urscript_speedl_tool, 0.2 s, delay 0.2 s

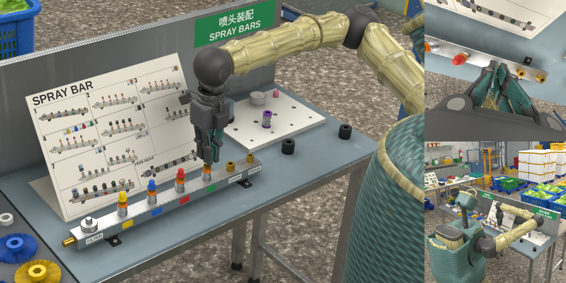R 31 931 1411, 0 100 0, 78 0 62, 6. Base. Camera 1050, 2 54 84, 100 -4 0

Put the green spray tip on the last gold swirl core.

speedl(in_tool([0.001, 0.000, 0.028, 0.00, 0.00, 0.00]), a=5)
rq_move(246)
set_base([0.000, 0.000, 0.00])
